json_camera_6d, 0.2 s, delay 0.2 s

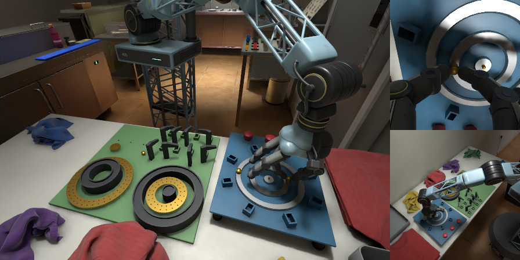R 273 128 548, 3 79 61, -95 -16 26, 11, tips 0 -19 175, 30 104 171, 0 15 178, -30 104 172. Camera 533, -3 -80 -60
{"arm": {"position": [0.273, 0.128, 0.548], "rotation": [-0.301, 0.586, -0.753, -0.953, -0.161, 0.255], "gripper": 0.011, "thumb": [0.000, -0.019, 0.175], "index": [0.030, 0.104, 0.171], "middle": [0.000, 0.015, 0.178], "ring": [-0.030, 0.104, 0.172]}}

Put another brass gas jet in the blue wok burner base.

{"arm": {"position": [0.272, 0.131, 0.554], "rotation": [-0.301, 0.586, -0.753, -0.953, -0.161, 0.256], "gripper": 0.000, "thumb": [0.000, -0.017, 0.175], "index": [0.030, 0.108, 0.169], "middle": [0.000, 0.011, 0.176], "ring": [-0.030, 0.108, 0.169]}}
